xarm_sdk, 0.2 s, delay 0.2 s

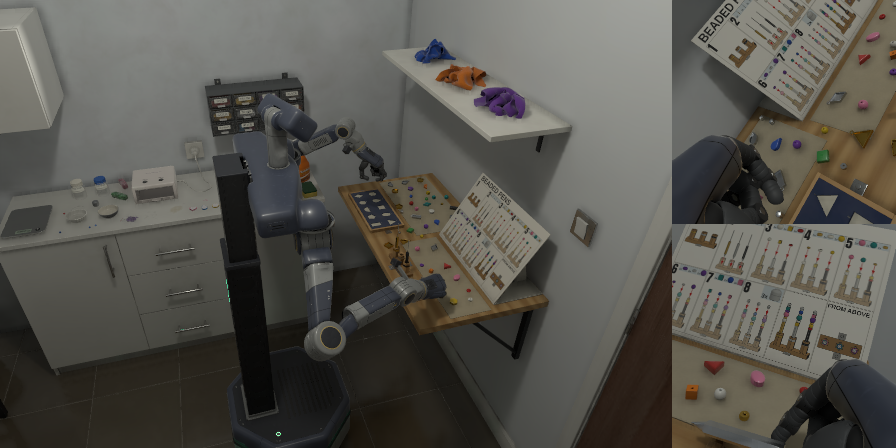R 482 -227 907, 28 49 -83, 95 0 32, 1, tips 15 35 124, 16 57 126, 7 43 67, -10 41 59, -21 40 54. L 441 259 1064, 0 0 -100, -87 50 0, 13, tips 17 -27 107, 17 -67 108, 6 -43 74, -10 -40 66, -21 -39 59. Base. Camera -194 -1367 2062, 24 79 -57, 96 -29 0
right.set_servo_cartesian([481.7, -226.6, 907.0, 158.9, -27.4, 100.1])
right.set_gripper_position(4)
right.move_thumb(15.1, 34.7, 124.1)
right.move_index(15.9, 57.0, 125.5)
right.move_middle(6.5, 43.5, 66.7)
right.move_ring(-9.6, 40.7, 59.3)
right.move_little(-21.1, 40.0, 53.6)
left.set_servo_cartesian([441.3, 259.0, 1063.9, -179.8, -0.1, -119.9])
left.set_gripper_position(111)
left.move_thumb(16.9, -27.5, 106.8)
left.move_index(17.2, -66.7, 108.2)
left.move_middle(6.2, -43.3, 74.5)
left.move_ring(-10.1, -39.9, 66.3)
left.move_little(-21.4, -39.2, 59.1)
base.move(0.0, 0.0, 0.0)

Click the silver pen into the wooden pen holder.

right.set_servo_cartesian([482.0, -202.6, 948.8, 155.2, -15.4, 108.0])
right.set_gripper_position(2)
right.move_thumb(15.8, 40.1, 122.5)
right.move_index(16.9, 50.3, 123.5)
right.move_middle(6.5, 44.4, 65.5)
right.move_ring(-9.7, 41.0, 59.1)
right.move_little(-20.6, 40.0, 53.6)
left.set_servo_cartesian([441.3, 258.9, 1063.9, -179.8, -0.1, -119.9])
left.set_gripper_position(112)
left.move_thumb(17.0, -27.4, 106.8)
left.move_index(16.8, -66.8, 108.2)
left.move_middle(6.2, -43.4, 74.6)
left.move_ring(-10.1, -40.0, 66.4)
left.move_little(-20.9, -39.2, 59.8)
base.move(-0.1, 0.0, 0.0)
